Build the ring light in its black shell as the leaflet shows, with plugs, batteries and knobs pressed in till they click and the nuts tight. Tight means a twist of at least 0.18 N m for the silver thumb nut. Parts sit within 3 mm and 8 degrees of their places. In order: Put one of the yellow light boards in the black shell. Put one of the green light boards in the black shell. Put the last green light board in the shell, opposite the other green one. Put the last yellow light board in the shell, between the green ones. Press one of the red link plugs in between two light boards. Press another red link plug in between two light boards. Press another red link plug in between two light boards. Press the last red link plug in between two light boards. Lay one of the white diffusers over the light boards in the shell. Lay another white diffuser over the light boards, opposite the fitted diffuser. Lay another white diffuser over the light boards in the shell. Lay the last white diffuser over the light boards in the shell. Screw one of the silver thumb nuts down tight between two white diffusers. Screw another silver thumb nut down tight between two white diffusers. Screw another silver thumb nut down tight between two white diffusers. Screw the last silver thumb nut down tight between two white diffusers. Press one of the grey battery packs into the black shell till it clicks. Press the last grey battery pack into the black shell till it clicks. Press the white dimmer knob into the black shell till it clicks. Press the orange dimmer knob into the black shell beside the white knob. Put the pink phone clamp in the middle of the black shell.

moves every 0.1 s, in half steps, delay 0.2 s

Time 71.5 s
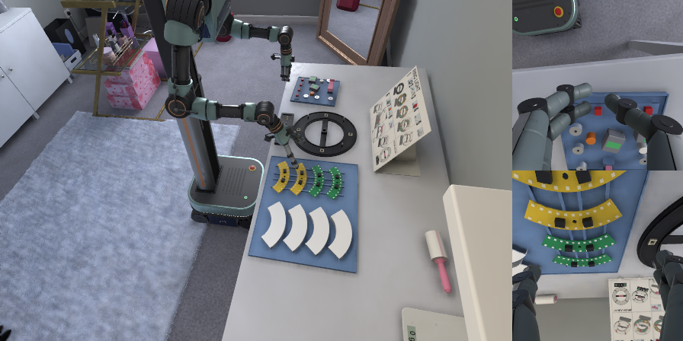C550 R521742473553584491517500599126t500425646i512574647m488574647e404682490 L520755621502600499541500591016t500518644i512484646m488484646e434682639

hold
R494502499498500499500
L495502504500500500500
hold
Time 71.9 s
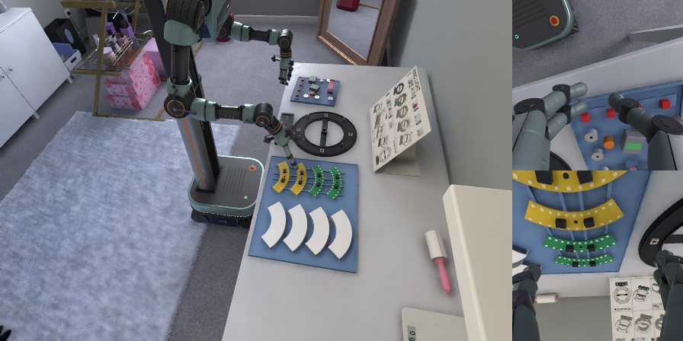C550 R521742472554583491517500598126t500425646i512574647m488574647e403681490 L520757619502600499553500585023t500521645i512481647m488481647e434683636

R496504498
L496504503
hold
B501500496
B502501489
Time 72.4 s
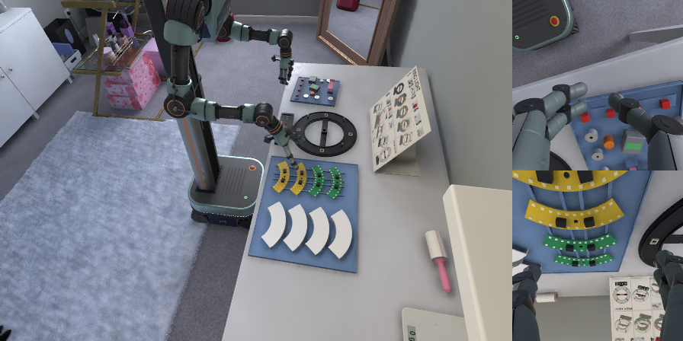C550 R521742472554583491517500598126t500425646i512574647m488574647e403682490 L520757619502600498553500585023t500521645i512481647m488481647e434683636

B503502481
B505503474
B506504467
B508505460
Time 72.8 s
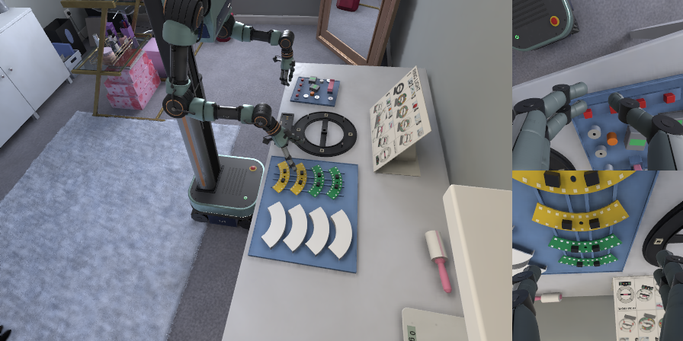C550 R518742469554583488521500598126t500425646i512574647m488574647e401682491 L523757615502600498557500582023t500521645i512481647m488481647e439683636

B509506454
B510506448
B511506441
B511507437
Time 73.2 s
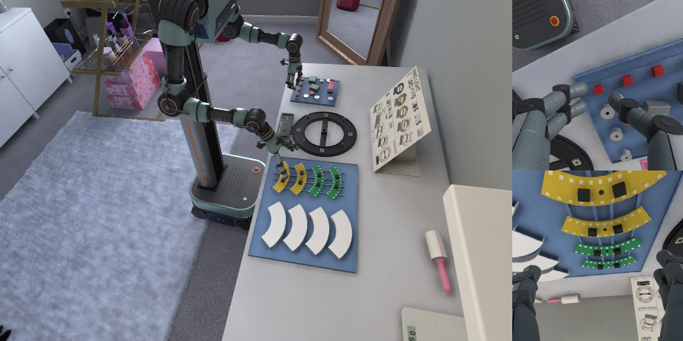C550 R511742460552583483531500595126t500425646i512574647m488574647e397682494 L531757605502600498565500576023t500521645i512481647m488481647e449683634

B512508431
B514509426
B516508424
B516508422
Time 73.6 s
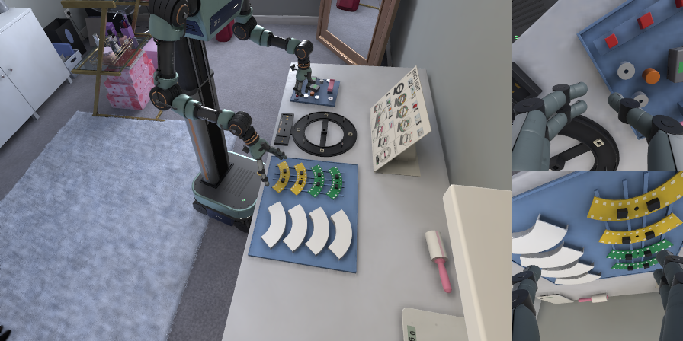C550 R493741449548583472549501587126t500425646i512574647m488574647e391682499 L541757588502600497578500562023t500521645i512481647m488481647e468683626

B516508420
B516508417
L489498512 B516508416
B515509415
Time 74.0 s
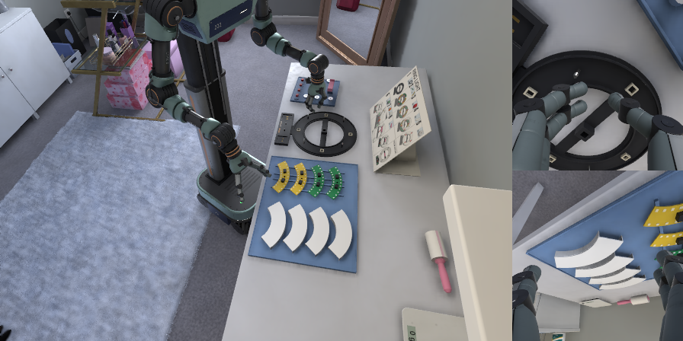C550 R470743430539584462570500571126t500425646i512574647m488574647e382682510 L552757552501600498592500540023t500521645i512481647m488481647e493684609

B515509417
L498502495 B516509416
B516509420
B516509419
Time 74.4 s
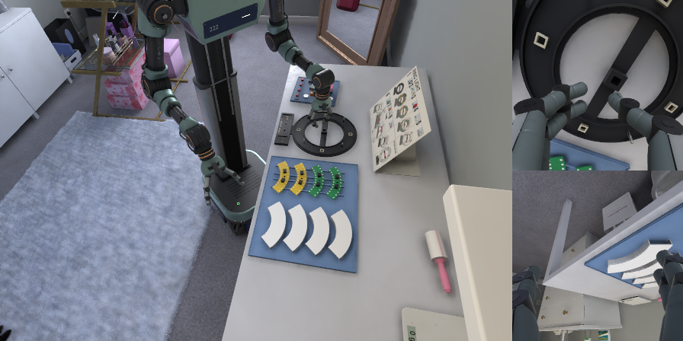C550 R442742426528583453586500551126t500425646i512574647m488574647e377682522 L552757523500600497599500515023t500521645i512481647m488481647e509684591

B514507425
B513506427
B511505433
B511506436
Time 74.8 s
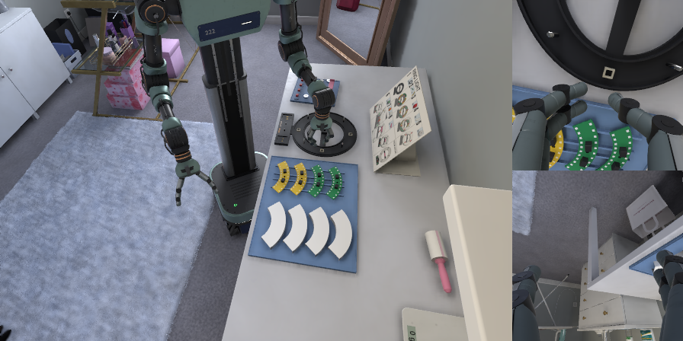C550 R418743425518583448595500532126t500425646i512574647m488574647e377682532 L546757496500600497600500494023t500521645i512481647m488481647e519684574

B511507442
B511508448
B510507454
B508505460
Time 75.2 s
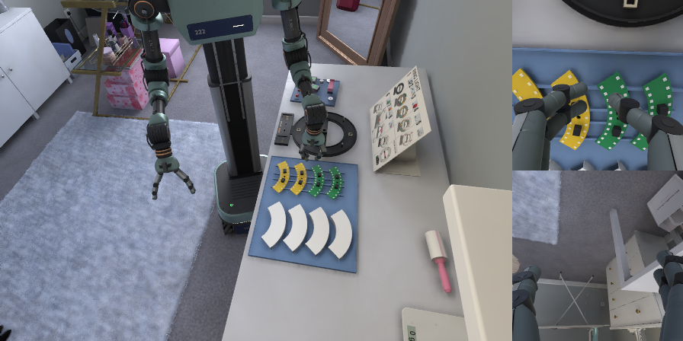C550 R396743430507583445599500513126t500425646i512574647m488574647e381683540 L536757475499600497597500475023t500521645i512481647m488481647e527684554

B506504466
B505503472
B503502480
B502501488
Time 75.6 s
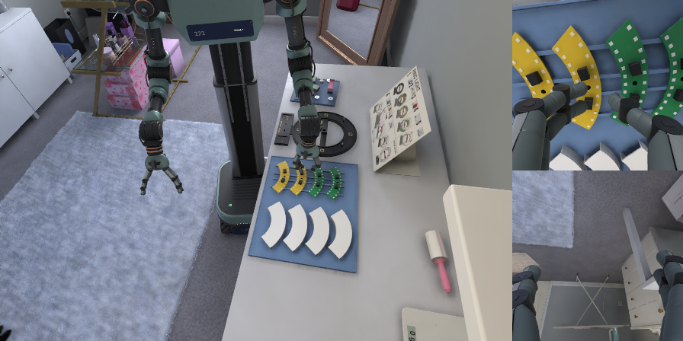C550 R382743435500583445600500500126t500425646i512574647m488574647e382683547 L527757461499600497592500462023t500521645i512481647m488481647e529684540

hold
hold
hold
L495504497501500498500
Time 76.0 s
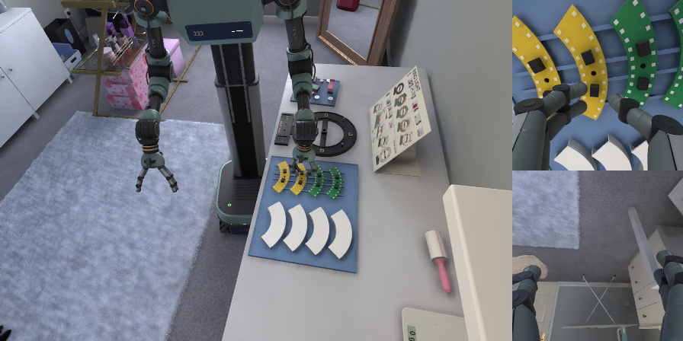C550 R380743436498583445600500496126t500425646i512574647m488574647e382683548 L525758458499600498591500459023t500521645i512481647m488481647e528684537

L491514491503500499500
L489524487503502499500
L490534490503502499500
L494534494
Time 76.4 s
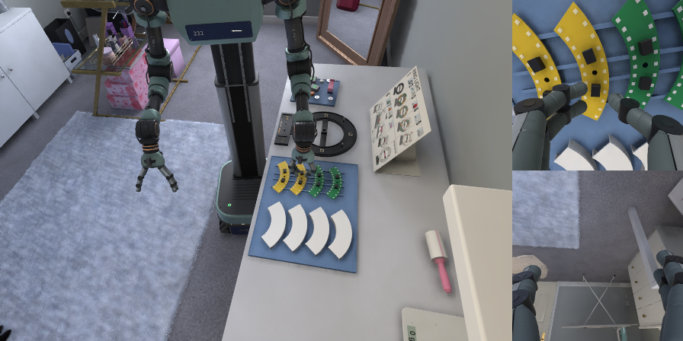C550 R380743437498583445600500497126t500425646i512574647m488574647e382683547 L524760456499600499591500459023t500521645i512481647m488481647e526684534

L497530501
L501520503
L501512503
hold
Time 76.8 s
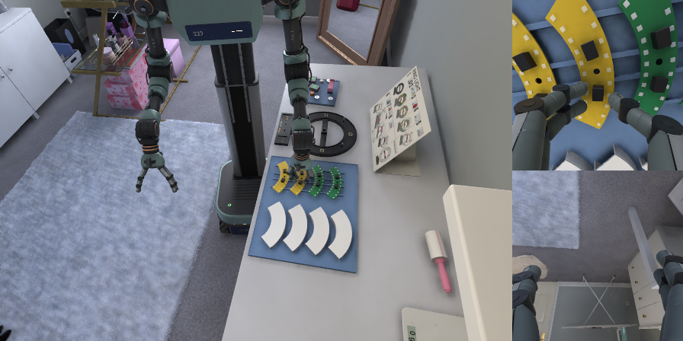C550 R380743436498583445600500497126t500425646i512574647m488574647e382683547 L523767455500600500591500458023t500521645i512481647m488481647e524685531

hold
L501500503
L501500503
hold
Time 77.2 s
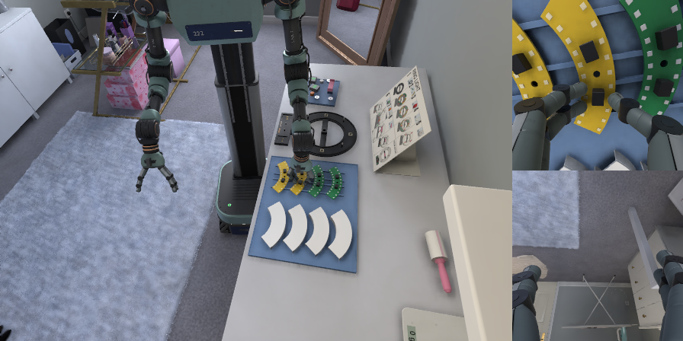C550 R380743436498583445600500497126t500425646i512574647m488574647e382683548 L523768455500600500591500458023t500521645i512481647m488481647e524685531

hold
L502500501501498498500
hold
hold
hold
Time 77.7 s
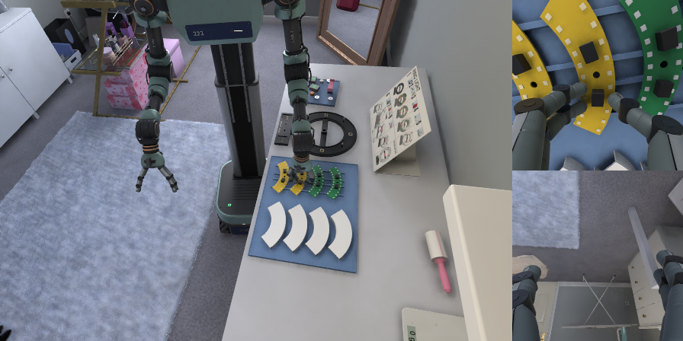C550 R380743436498583445600500497126t500425646i512574647m488574647e382683547 L523768455500600500591500459023t500521645i512481647m488480647e524685531

Lt500496500i500505500m500505500
hold
Lt500496500i500505500m500505500
Lt500496500i500505500m500505500
Lt500496500i500505500m500505500
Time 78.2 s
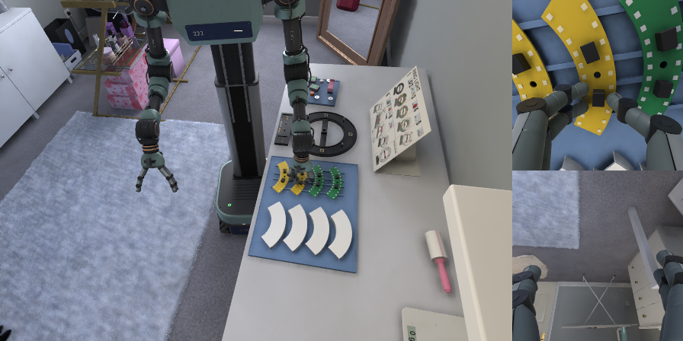C550 R380743436498583445600500497126t500425646i512574647m488574647e382683547 L523768455500600500591500459016t500518645i512484647m488484647e524685531

Lt500501500i500505500m500505500
Lt500499500i500501500m500501500
Lt500495499i500502499m500502499
Lt500490497i500504498m500504498
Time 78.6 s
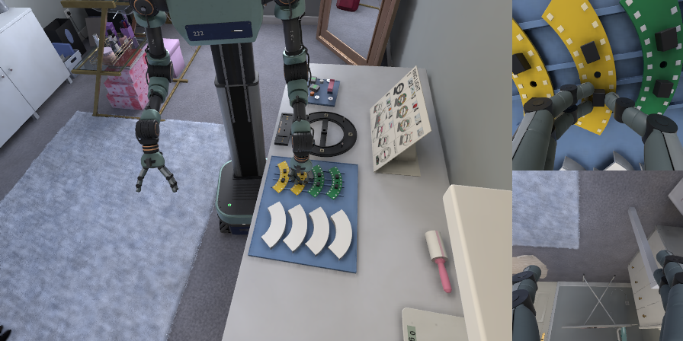C550 R380743436498583445600500497126t500425646i512574647m488574647e382683547 L523768455500600500591500459011t500517646i512488647m488488647e524685531

Lt500489495i500507497m500506497
Lt500491496m500507497
Lt500490496i500508497m500508497
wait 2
L501490503
L501480503
L506464506500504500500
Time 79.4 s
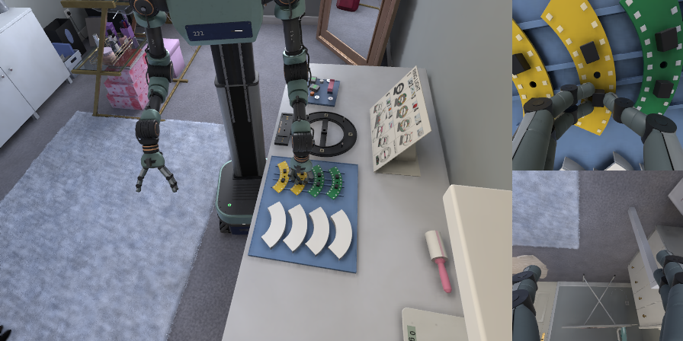C550 R380743436498583445600500497126t500425646i512574647m488574647e382683547 L523768455500600500591500459009t500514645i512489646m488488646e524685531

L516452513500508500500
L544458533500520500500
L571474554500532500500
L590488569500540500500
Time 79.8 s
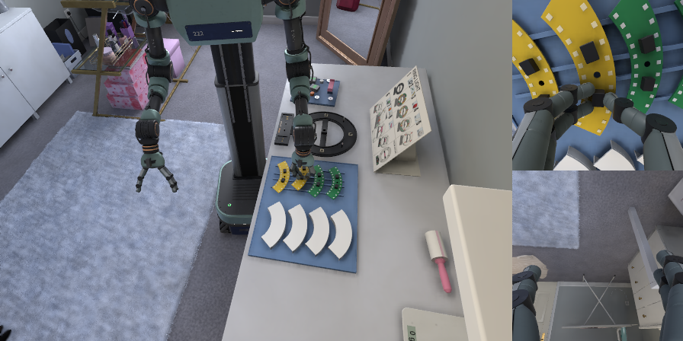C550 R379743436498583445600500497126t500425646i512574647m488574647e382683548 L527760458501600500588500453009t500514645i512489646m488488646e529684536

L596496575500544500500
L596498575500546500500
L594498571500546500500
L594498571500544500500
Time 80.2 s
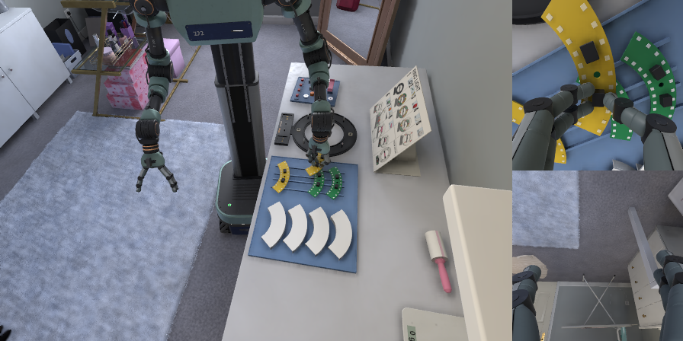C550 R380743437498583445600500497126t500425646i512574647m488574647e382683548 L545758472501600500572499430009t500514645i512489646m488488646e545678546

L592500570500540500500
L582500562500534500500
L566498551500526500500
L545498538500518500500
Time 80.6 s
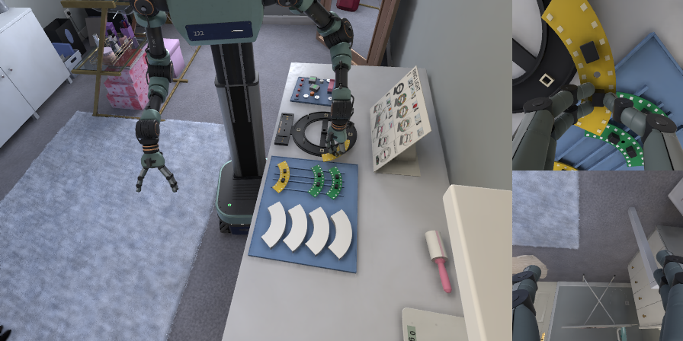C550 R380743436498583445600500497126t500425646i512574647m488574647e382683547 L565759487501600500546499411009t500514645i512489646m488488646e567662555

L530498525500512500500
L514498512
hold
L499498502
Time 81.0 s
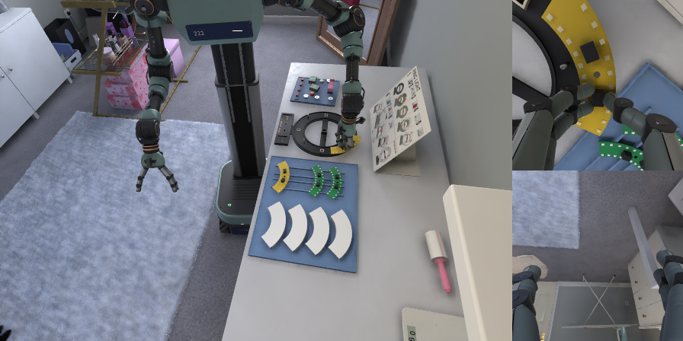C550 R380743436498583445600500497126t500425646i512574647m488574647e382683547 L574758493500600500535499406009t500514645i512489646m488488646e576651556

hold
hold
hold
L497496501
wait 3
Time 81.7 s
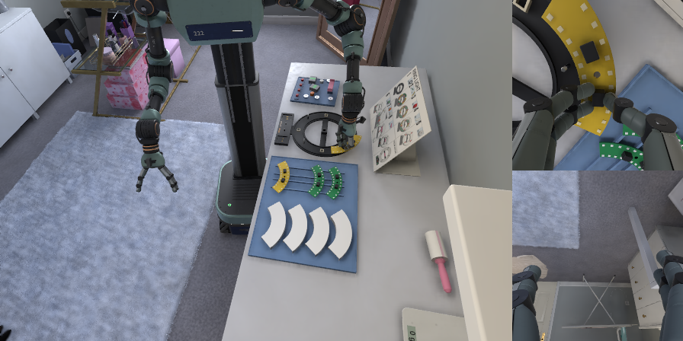C550 R380743436498583445600500497126t500425646i512574647m488574647e382683547 L574758494500600500535500406009t500514645i512489646m488488646e576651556

L494498511
L491500520
L488502527503500499500
L486504534
L486506535
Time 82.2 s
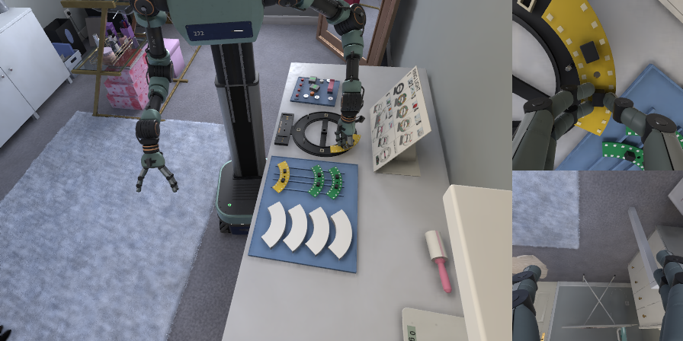C550 R380743436498583445600500497126t500425646i512574647m488574647e382683547 L573759496501600500535500406009t500514645i512489646m488488646e576650558

L486506531501500498500
L489508521
L495508513
L497504505
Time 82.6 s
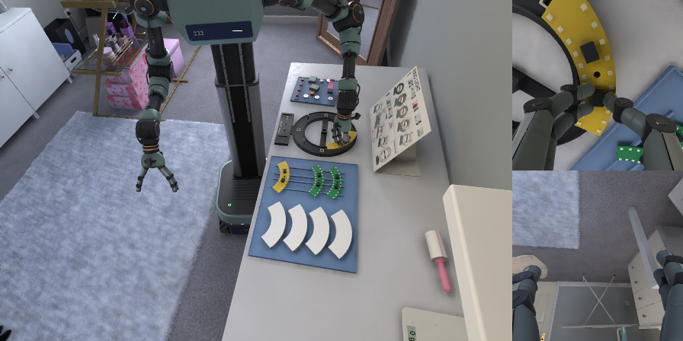C550 R380743437498583445600500497126t500425646i512574647m488574647e382683547 L571760503502600501535501406009t500514645i512489646m488488646e575650562

L499500502
hold
hold
hold
L499500502
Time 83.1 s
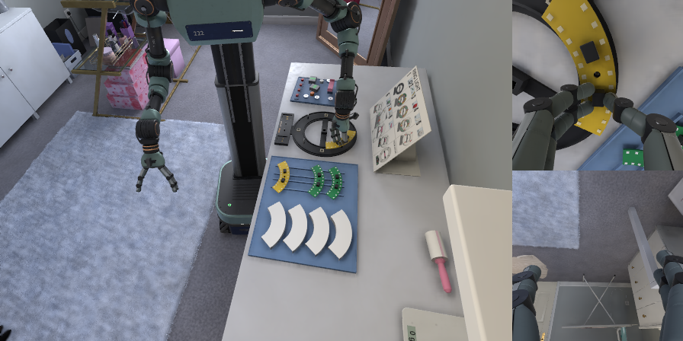C550 R380743436498583445600500497126t500425646i512574647m488574647e382683547 L570761504502600501535501406009t500514645i512489646m488488646e574650563

L499504502
L499508502
L499508502
L499510502
L497510501
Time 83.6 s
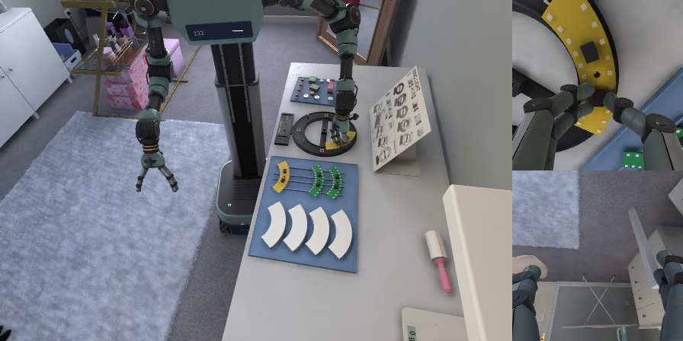C550 R380743436498583445600500497126t500425646i512574647m488574647e382683547 L570763504502600501535501406009t500514645i512489646m488488646e573651563

L498510499501500498500
L500510500
L499510502
L499508502
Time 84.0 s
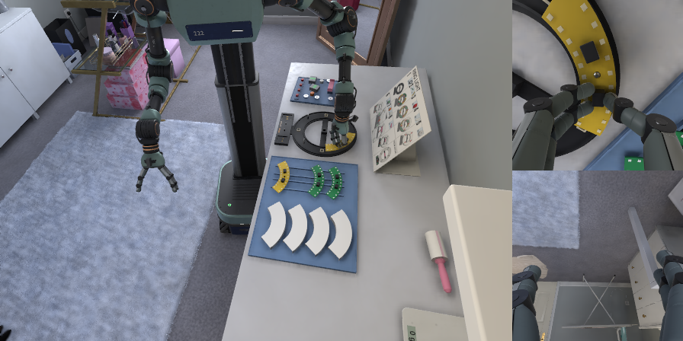C550 R380743436498583445600500497126t500425646i512574647m488574647e382683547 L570765504502600502535501406009t500514645i512489646m488488646e571654563

L497508501
L499510502
L500510500
L500510500
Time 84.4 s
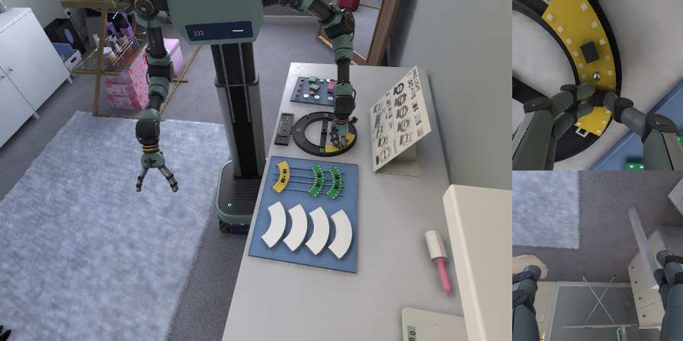C550 R380743436498583445600500497126t500425646i512574647m488574647e382683547 L570768504502600502535501406009t500514645i512489646m488488646e569656563

L499510502
L499508502
L499504502
hold
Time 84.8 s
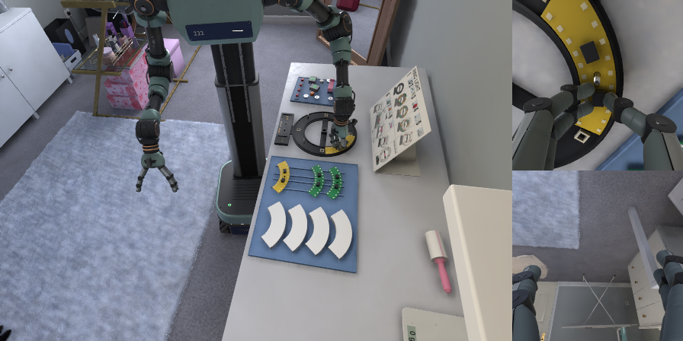C550 R380743436498583445600500497126t500425646i512574647m488574647e382683547 L570770504502600502535501406008t500514645i512489646m488488646e566659562

hold
L500502500
Lt500492497i500506498m500506498
Lt500497499i500503499m500502499
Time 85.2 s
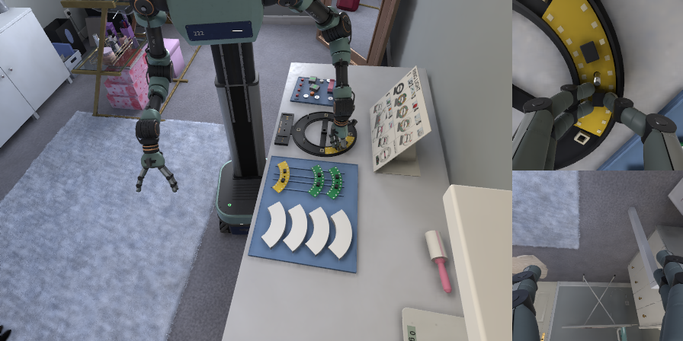C550 R380743437498583445600500497126t500425646i512574647m488574647e382683547 L570771504502600502535501406009t500514645i512488647m488488646e566659562

Lt500501500i500499500m500499500
Lt500502500i500498500m500498500
Lt500503500i500497500m500497500
Lt500504500i500496500m500496500
Lt500506500i500494500m500493500
L499498502t500507500m500493500
Lt500507501m500493501
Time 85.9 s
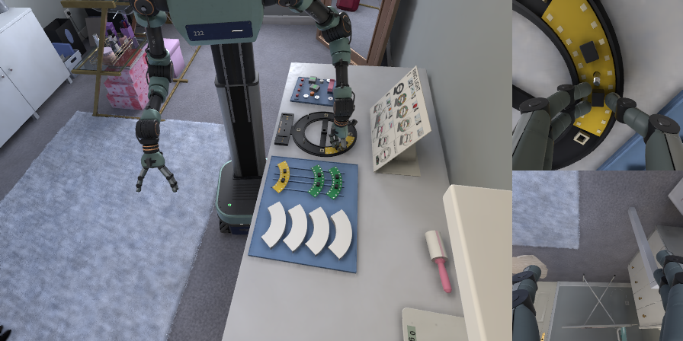C550 R380743436498583445600500497126t500425646i512574647m488574647e382683547 L570771504502600502535501406016t500518645i512484647m488485646e566659562

Lt500507501m500495501
Li500498500
L500494500t500507502
L500486500t500504502m500497501
L499468497t500499500i500502499m500502499
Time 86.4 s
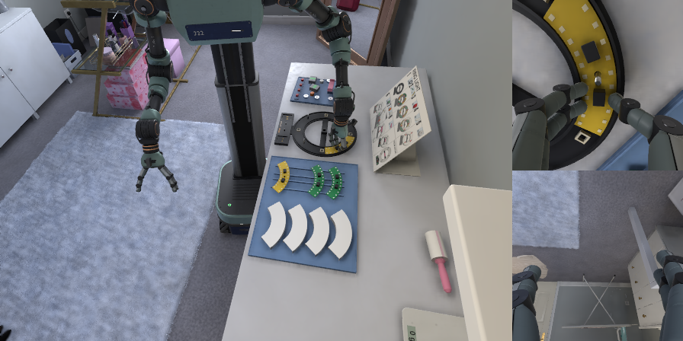C550 R380743437498583445600500497126t500425646i512574647m488574647e382683547 L570770504502600502535501406023t500521644i512481647m488480646e566659562

L498450492500498500500t500491498i500506499m500506499
L491446466499486502500t500497500i500500501m500502500
L486454433499472502500t500498500i500501500m500501500
L482470406499462502500t500502501i500497501m500498501
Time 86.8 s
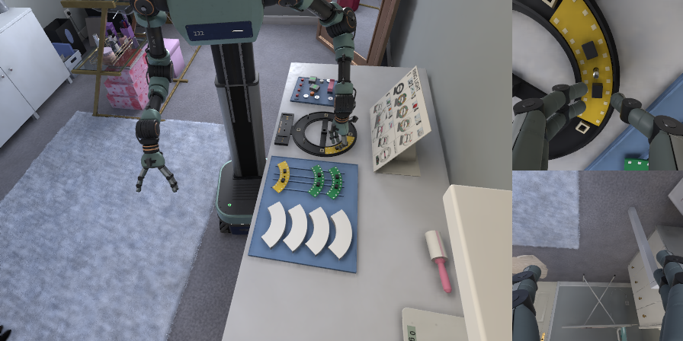C550 R380743436498583445600500497126t500425646i512574647m488574647e382683547 L570764503502600502535501406023t500522645i512482646m488480646e571654562

L480488394499456502500i500498500
L479498391500456500500m500499500
L478498393500456500500
L478498393498456499500
